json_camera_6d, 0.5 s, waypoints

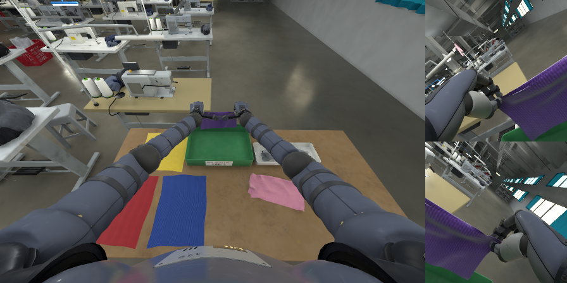R 145 -181 878, -1 12 99, -1 -99 12, 1, tips 16 43 122, 20 59 125, 4 58 125, -12 53 122, -27 55 109. L -72 -181 881, -1 12 99, 1 99 -12, 0, tips 16 -47 121, 22 -59 125, 4 -56 124, -12 -54 121, -27 -55 109. Base. Head 0 52. Camera 786, 0 -61 -79
{"right": {"position": [0.145, -0.181, 0.878], "rotation": [-1.000, 0.008, -0.006, -0.009, -0.992, 0.122], "gripper": 0.001, "thumb": [0.016, 0.043, 0.122], "index": [0.020, 0.059, 0.125], "middle": [0.004, 0.058, 0.125], "ring": [-0.012, 0.053, 0.122], "little": [-0.027, 0.055, 0.109]}, "left": {"position": [-0.072, -0.181, 0.881], "rotation": [1.000, -0.007, 0.007, 0.008, 0.992, -0.124], "gripper": 0.000, "thumb": [0.016, -0.047, 0.121], "index": [0.022, -0.059, 0.125], "middle": [0.004, -0.056, 0.124], "ring": [-0.012, -0.054, 0.121], "little": [-0.027, -0.055, 0.109]}, "base": [0.000, 0.000, 0.000], "head": [-0.002, 0.909]}

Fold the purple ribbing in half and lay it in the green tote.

{"right": {"position": [0.145, -0.176, 0.884], "rotation": [-1.000, 0.007, -0.005, -0.007, -0.992, 0.128], "gripper": 0.000, "thumb": [0.017, 0.055, 0.117], "index": [0.020, 0.049, 0.122], "middle": [0.005, 0.053, 0.123], "ring": [-0.012, 0.054, 0.122], "little": [-0.027, 0.055, 0.109]}, "left": {"position": [-0.072, -0.177, 0.885], "rotation": [1.000, -0.002, 0.003, 0.002, 0.992, -0.130], "gripper": 0.000, "thumb": [0.017, -0.057, 0.117], "index": [0.021, -0.048, 0.121], "middle": [0.004, -0.054, 0.123], "ring": [-0.012, -0.055, 0.121], "little": [-0.027, -0.057, 0.109]}, "base": [0.000, 0.000, 0.000], "head": [-0.003, 0.909]}
